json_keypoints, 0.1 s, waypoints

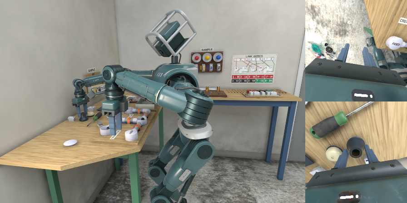R 625 -153 893, 0 0 -100, 40 92 0, 50. L 325 384 1002, 5 -1 -100, -31 -95 0, 42. Base. Camera 220 1024 1277, -5 -96 -26, -100 7 -4
{"right": {"points": [625.3, -152.4, 1013.0, 611.2, -184.9, 893.0, 639.5, -120.4, 892.9]}, "left": {"points": [319.2, 386.1, 1121.7, 315.9, 355.1, 1001.8, 334.8, 413.7, 1001.9]}, "base": [0.0, 0.0, 0.000]}

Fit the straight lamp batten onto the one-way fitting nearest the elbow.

{"right": {"points": [626.0, -153.1, 1013.8, 620.0, -166.9, 893.8, 632.0, -138.9, 893.8]}, "left": {"points": [319.2, 386.4, 1121.6, 316.6, 355.2, 1001.7, 335.3, 413.9, 1001.8]}, "base": [-0.5, -0.1, 0.000]}
